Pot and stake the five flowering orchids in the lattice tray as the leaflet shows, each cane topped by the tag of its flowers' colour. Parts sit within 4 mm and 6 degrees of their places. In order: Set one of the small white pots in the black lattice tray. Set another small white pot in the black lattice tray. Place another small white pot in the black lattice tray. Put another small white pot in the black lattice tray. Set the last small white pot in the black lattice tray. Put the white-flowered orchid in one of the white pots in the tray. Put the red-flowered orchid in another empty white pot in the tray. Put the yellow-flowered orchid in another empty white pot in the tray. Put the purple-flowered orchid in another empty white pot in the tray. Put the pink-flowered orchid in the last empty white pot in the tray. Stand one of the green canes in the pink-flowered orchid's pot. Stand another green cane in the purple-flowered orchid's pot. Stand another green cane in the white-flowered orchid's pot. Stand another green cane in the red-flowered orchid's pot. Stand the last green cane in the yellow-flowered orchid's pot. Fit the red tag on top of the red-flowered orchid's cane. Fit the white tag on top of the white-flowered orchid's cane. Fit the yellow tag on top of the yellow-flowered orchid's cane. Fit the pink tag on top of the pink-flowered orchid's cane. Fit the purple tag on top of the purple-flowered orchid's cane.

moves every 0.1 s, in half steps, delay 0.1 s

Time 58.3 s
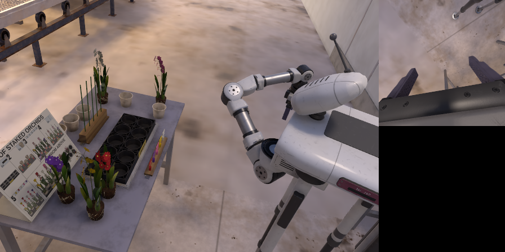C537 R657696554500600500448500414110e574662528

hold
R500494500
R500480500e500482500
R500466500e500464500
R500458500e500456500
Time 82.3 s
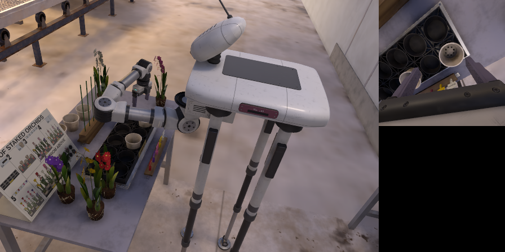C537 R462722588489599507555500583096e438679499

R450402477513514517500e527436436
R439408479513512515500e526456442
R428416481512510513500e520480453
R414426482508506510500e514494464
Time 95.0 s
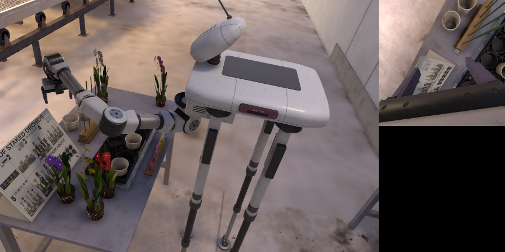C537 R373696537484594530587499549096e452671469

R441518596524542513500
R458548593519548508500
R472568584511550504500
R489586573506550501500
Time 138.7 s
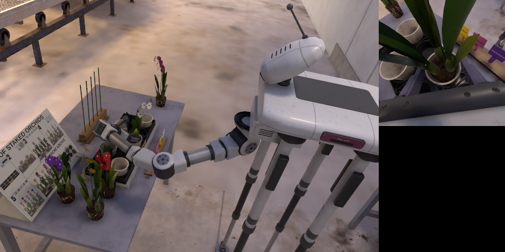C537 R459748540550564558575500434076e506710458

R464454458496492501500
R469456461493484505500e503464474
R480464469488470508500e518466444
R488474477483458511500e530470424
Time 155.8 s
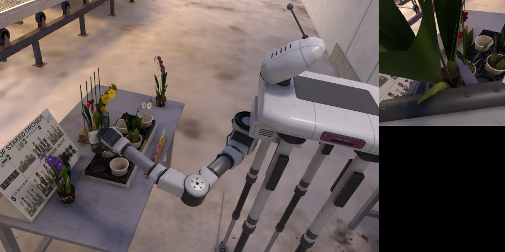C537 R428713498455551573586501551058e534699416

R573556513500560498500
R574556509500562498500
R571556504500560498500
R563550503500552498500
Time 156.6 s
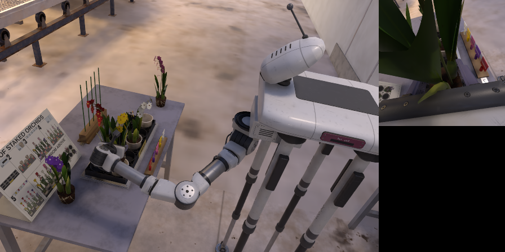C537 R453732501515550585598501482058e529715424

hold
R502530500
R504556501
R504570501502500498500
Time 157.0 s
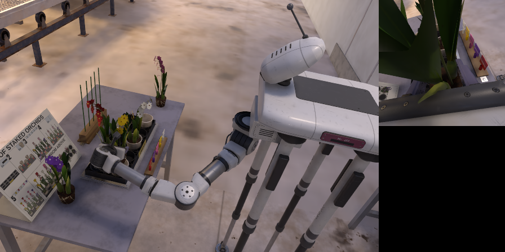C537 R454738501516550585598500481058e530718424

R502568500
R502562500
R502548500
R500534500
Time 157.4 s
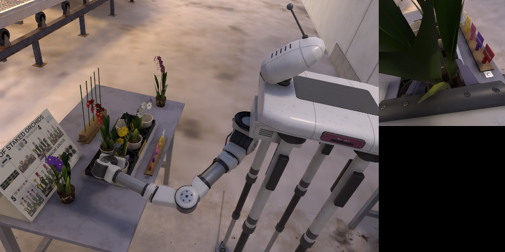C537 R454749501516550585598500481058e531723426

R500522498
hold
hold
hold
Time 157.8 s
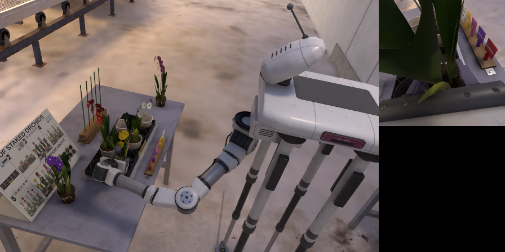C537 R454753501516550585598500481058e531726426

R500502500500500500518
hold
hold
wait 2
R500500500
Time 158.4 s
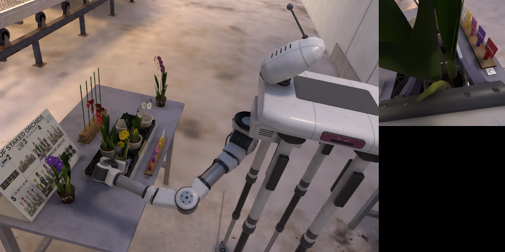C537 R454753501516550585598500481076e532726426

R499498496
R496488479
R492474460
R491468447
R489468443
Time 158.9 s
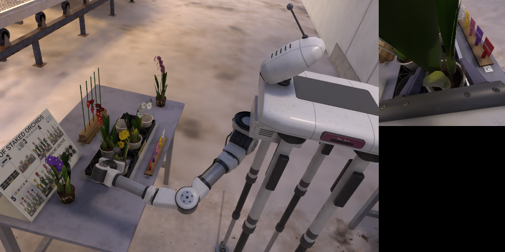C537 R453750495516550585598500481076e532723425

R485468442500498500500
R481470443498494500500
R471478443496484499500e501472486
R456484444496472499504
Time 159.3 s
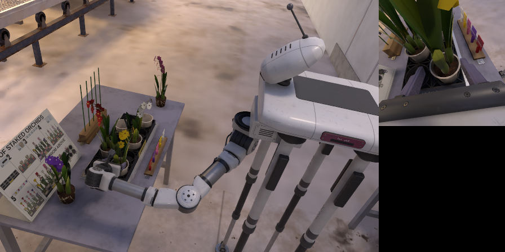C537 R450744485514550585599500483076e532719423

R443492441494460501500
R433498437492452500500
R429500436490446498500
R429500438490444498500
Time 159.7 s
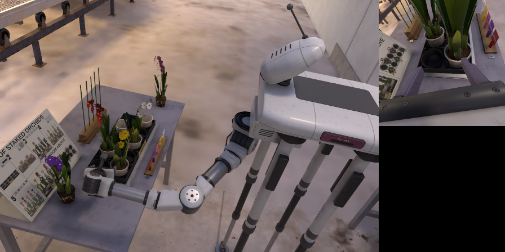C537 R437742470488554583599500514080e535715419

R429502438490444498500
R429504438490444498500
R429504436491444496500
R433502439493446496500
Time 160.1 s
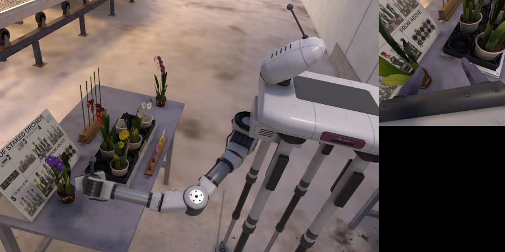C537 R423742457459560568585500552080e537711416

R443502447495454495500
R456500458495464497500
R474500476496480497500
R491500492498492500500
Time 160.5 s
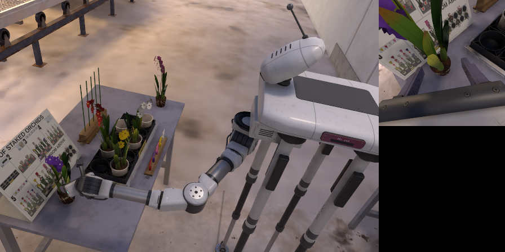C537 R412743447443564551566500575080e536706416

hold
hold
R482522517
R465542532
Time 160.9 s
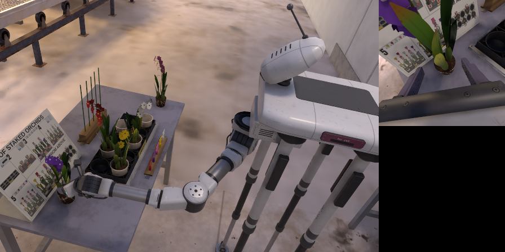C537 R411743447442565549565500576080e536706416

R455554542
R453550539
R462542535
R472532525500500500460
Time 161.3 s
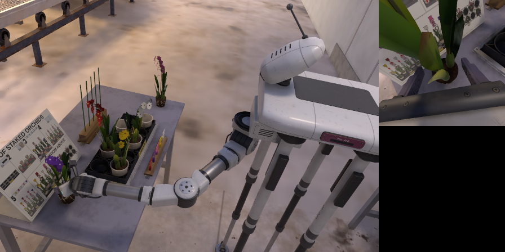C537 R402754455442565550565500576080e525711426

R483518513500500500460
R493508507500500500460
hold
hold
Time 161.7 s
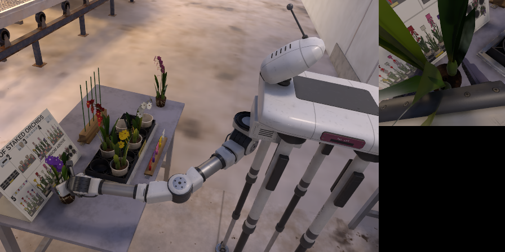C537 R399757458442565550565500576080e523712429

R500500500500500500460
R500500500500500500490
R500500500500500500490
R500500500500500500490
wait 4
R502474498
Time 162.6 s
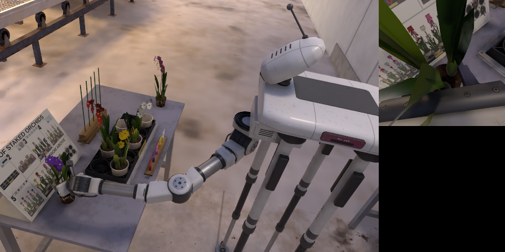C537 R399757458442565550565500576058e523712429

R507448497500496500500
R517430495498492500500
R530430494500488500500
R545432491500482500500
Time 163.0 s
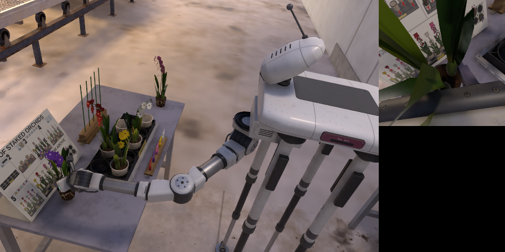C537 R401746457440565547562500578058e528705422

R555434489500478500500e564436440
R568432489500476500500
R574432487500472500500
R580436486500470500500
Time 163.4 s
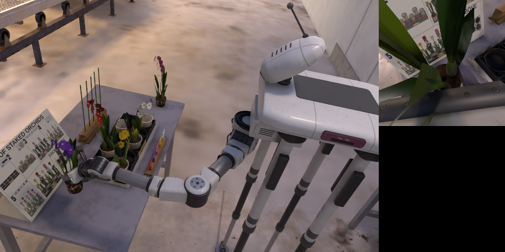C537 R411734455434565537550501587058e538694413

R582436486502470498500e579390473
R584440487502468498500e579392486
R587446485500462498500e577406493
R589452486500456500500e572450488
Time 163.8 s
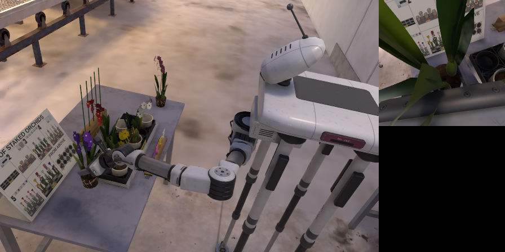C537 R431719452426565519526501597058e559668406

R589460486500452500500e562476488
R582476488500448500500e539504488
R574494489500444500500e514512493
R561516492500442500500
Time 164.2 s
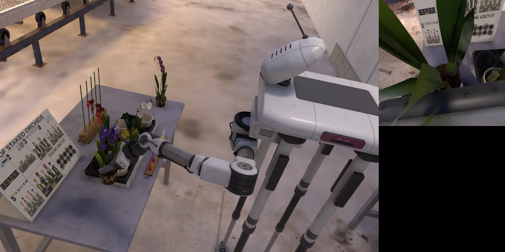C537 R447712449424564496495501600058e568665404

R548530494500444500500
R537536497500452500500
R527532499500462500500
R512520500500478500500
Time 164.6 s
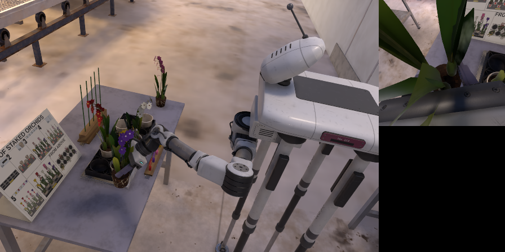C537 R459718448430564468458500591058e564667405

hold
R500500498500498498500
hold
hold
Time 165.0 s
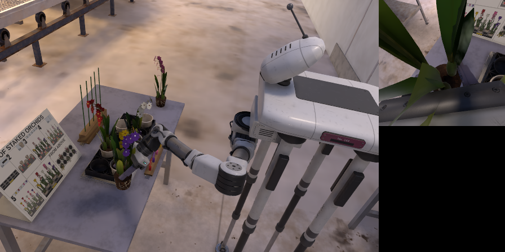C537 R460720448434564461449500586058e560667406

hold
B500498500
B500495500
B499492500
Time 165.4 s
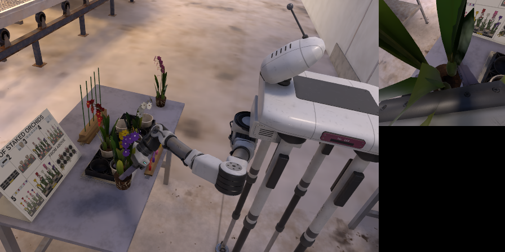C537 R460720449434564461449500586058e560667406

B498488500
B498484500
B498481500
B498478500
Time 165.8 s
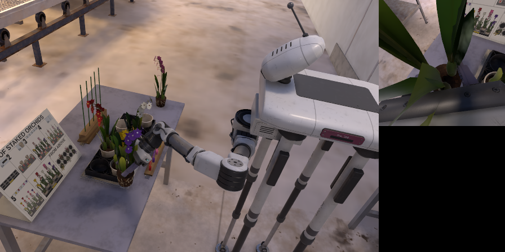C537 R462720454434564461449500586058e561667411

B497475500
B497472501
B496469501
B496467500
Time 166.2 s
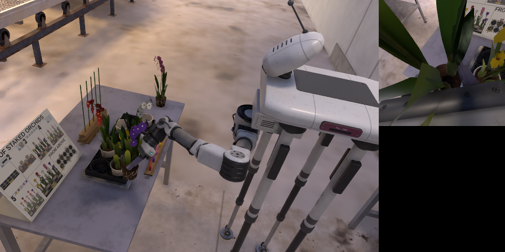C537 R466720464434564461449500586058e565667420

B496465500
B496462500
B496460501
B495458501
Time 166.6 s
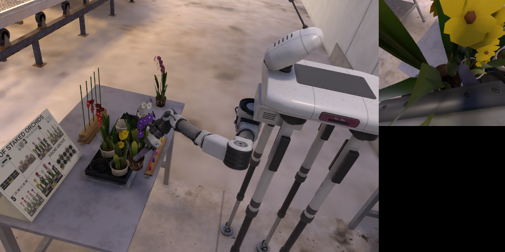C537 R470720479434564461449500586058e569667435

B495457501
B495456500
B495455500
B495454500
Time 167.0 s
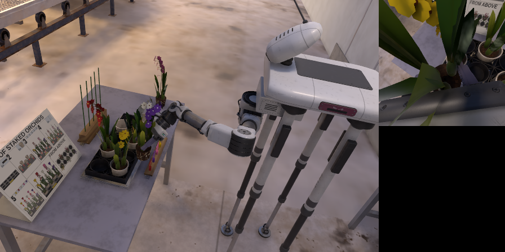C537 R477720498434564461449500586058e577667456

B495453501
B495453501
B495454500
B495454500
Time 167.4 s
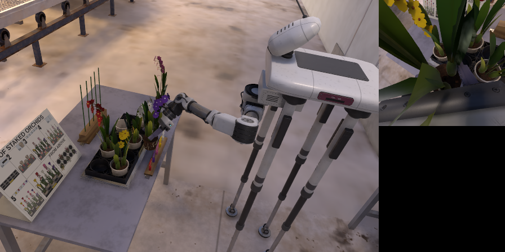C537 R483720517434564461449500586058e583667475

B495455500
B495455501
B495457501
B495458501
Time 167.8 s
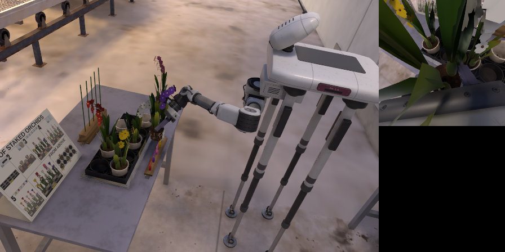C537 R489720534434564460449500586058e589667493

B495460500
B496462500
B496464500
B496467500
